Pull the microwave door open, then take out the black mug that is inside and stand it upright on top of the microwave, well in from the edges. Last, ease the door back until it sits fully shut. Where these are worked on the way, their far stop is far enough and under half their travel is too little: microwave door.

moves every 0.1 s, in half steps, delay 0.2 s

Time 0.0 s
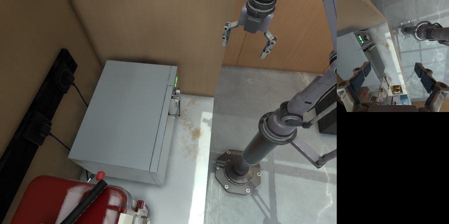C560 R546623372495600497589503455106

hold
R498504501500496500500
R494510500502490500500
R489518501503484503500
R484528504507476504496
R480534505507468504500
R480538505507464506493
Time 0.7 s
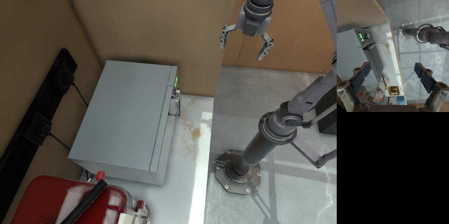C560 R545625373494600498592505461106

R478538507509464506500
R478540507509464506492
R478540505509464504500
R476540504509464506492
R476538504509464506500
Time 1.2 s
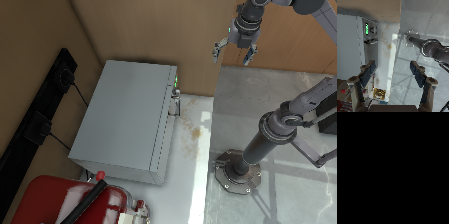C560 R539637374488599503599512496088

R478540505509464506493
R478540505509464504500
R478540505509464504492
R478540505509466506500
R478540505509466506492
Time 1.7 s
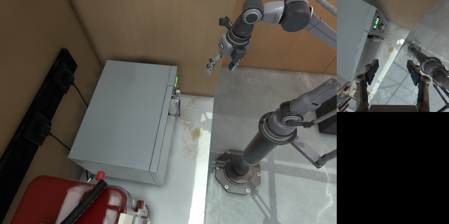C560 R532648376482598506594515531071

R476540504509464504500
R477540502509464504493
R477540502509464506500
R479540503509464506495
R478540505509464504500
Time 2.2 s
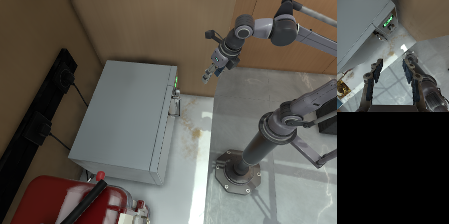C560 R526659377475596507577516561053

R476540504509464504500
R476540504509464506500
R477542502509466506500
R477542502509466504500
R475542502509464504500
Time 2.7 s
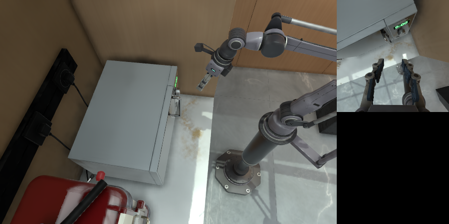C560 R521669378468595505554514583048

R475542502511464507500
R474544504511464507500
R472544503509464504500
R472546503509464504500
R467552502509468504500
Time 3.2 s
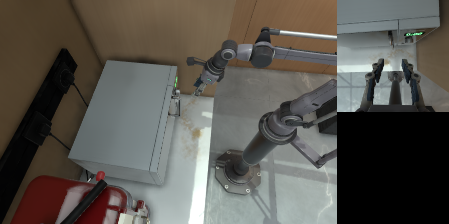C560 R513682378461592502520506598048

R457558499509474504500
R455554499505482503500
R459546498
R468538498
R473530499
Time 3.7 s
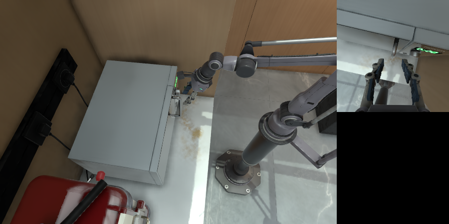C560 R503696379458591498496500600048

R484518500
hold
hold
R500500500500500500475
R498504500
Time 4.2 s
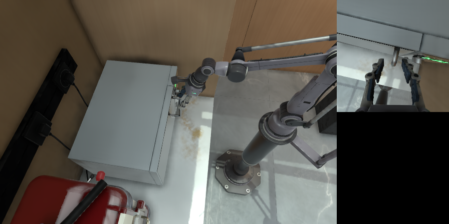C560 R498702378458591498496500600048

R498506501500500500460
R498504501500500500472
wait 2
R500502498
R510502494500504500500
R523502491500508500500
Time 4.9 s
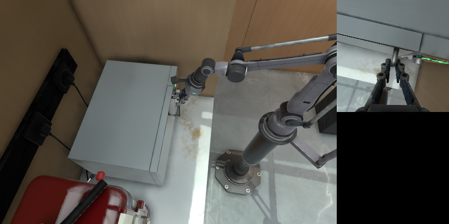C560 R498702379458591498496500600012

R539502485500514500500
R553502476500518500500
R570504466500524500500
R581504458500528500500
R582504453500530500500
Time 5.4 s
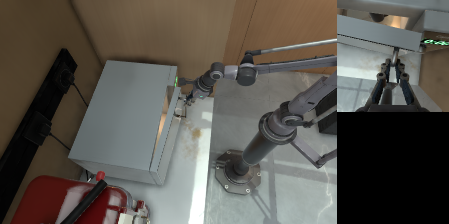C560 R505702376458591503506500600012

R574504451500528500500
R567504449498526500500
R560504449498524500500
R556504448499524498500
R551504447499524498500
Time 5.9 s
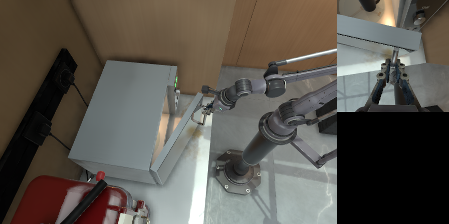C560 R527702363460590516535500594012

R547504446499522498500
R545504443498522500500
R542504440496522499500
R540504438497522497500
R538504433497524497500
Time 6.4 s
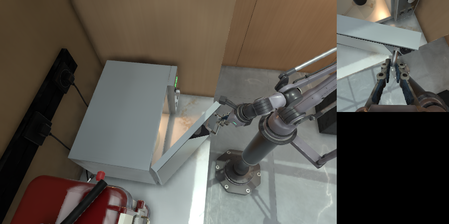C560 R541702349464590525556499583012

R537504427496524499500
R535504418496526499500
R532504413496530499500
R528502404496532499500
R524502399496532499500
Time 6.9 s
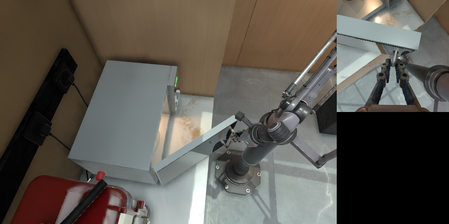C560 R552702333470590532573500569012

R516502395496532499500
R510502393496532499500
R503502391496534501500
R494502393496534501500
R489500398498532501500
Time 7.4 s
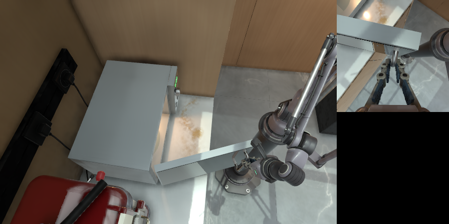C560 R560702304484590540592499539012

R484500409498528501500
R482500432498520501500
R483500454498514501500
R485500478
hold
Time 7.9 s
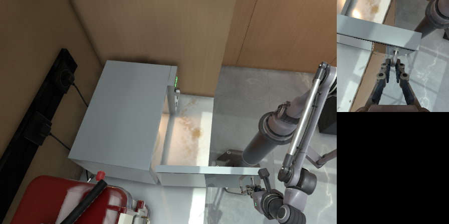C560 R559703281495590543599499514012

hold
hold
R489500501498498501536
hold
hold
hold
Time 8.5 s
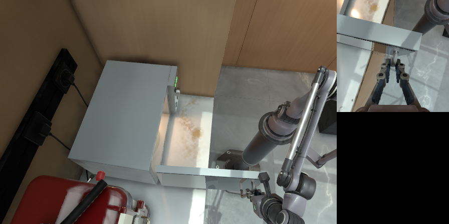C560 R558702279495590542599499512017

R500500500500500502500
hold
R501494494
R502482484
R506462475500498500500
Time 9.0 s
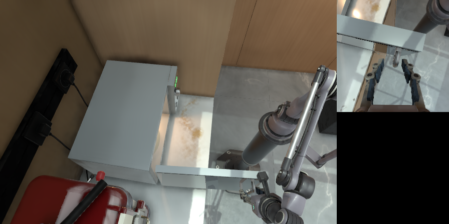C560 R557702279494591542599500513048

R512440470498494501500
R516430494493486504500
R518428534490476506500
R514436567492468508500
R502450583495466511500
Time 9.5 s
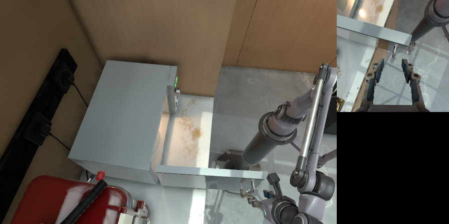C560 R560689276490592538598503520048

R484464589503466513509
R465478588509466513500
R450490584511466513513
R436504581513468516500
R425514576513470516510
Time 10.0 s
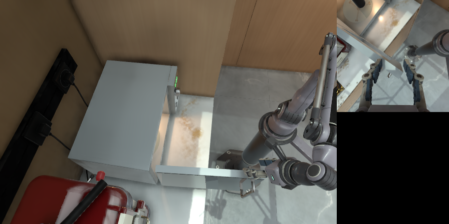C560 R556678298469590532586512550060

R420524571513470516500
R418530564513470516510
R415536559512472517500
R414540555514472518510
R413544550516474518500
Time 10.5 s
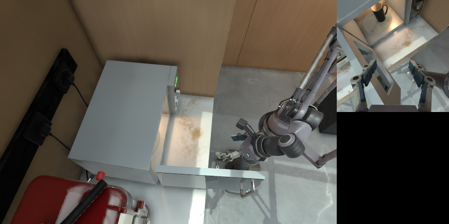C560 R536683317448581529566516573084

R413546544516474518510
R411548542515476516500
R412552538515478516505
R411554535516478518500
R412554531516478518500
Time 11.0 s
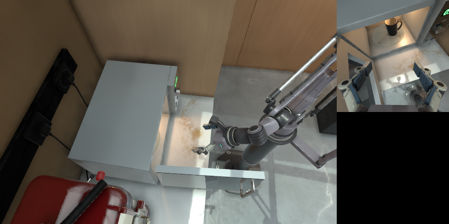C560 R512696330431567525544513589104

R412556531516478518500
R415556528516480518500
R421552526514482518500
R435544521511484513500
R455532515508490510500
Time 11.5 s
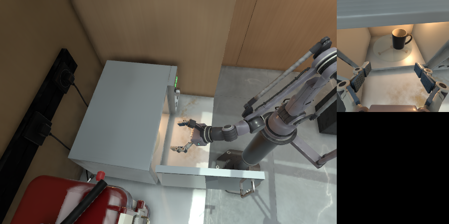C560 R489710339416550519524504597106

R473520508505494505500
hold
R498502501500500500500
hold
hold
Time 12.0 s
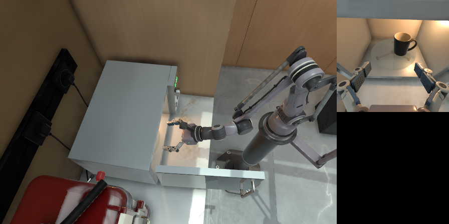C560 R480716342411544515516500599106

R491504502500506500500
R481508503500512500500
R469514507499518498500
R460518511499524498500
R456522512500530498500
R454522511500532500500
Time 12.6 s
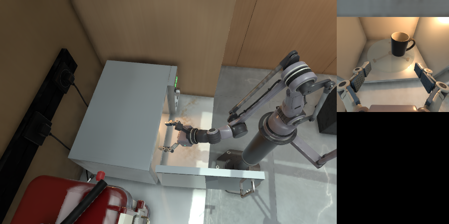C560 R475718343414545524527500596106

R451522513500532500500
R449520514500530500500
R446512517499528498500
R448502520497524495500
R458500520497514495500
